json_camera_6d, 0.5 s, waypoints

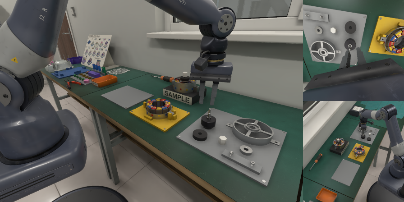R 180 -3 505, 5 89 46, -93 -12 34, 22. Base. Camera 343, -6 -89 -45
{"arm": {"position": [0.180, -0.003, 0.505], "rotation": [-0.356, 0.442, -0.823, -0.933, -0.121, 0.339], "gripper": 0.022}, "base": [0.000, 0.000, 0.000]}

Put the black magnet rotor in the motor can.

{"arm": {"position": [0.191, 0.008, 0.502], "rotation": [-0.345, 0.437, -0.831, -0.937, -0.113, 0.330], "gripper": 0.022}, "base": [0.000, 0.000, 0.000]}
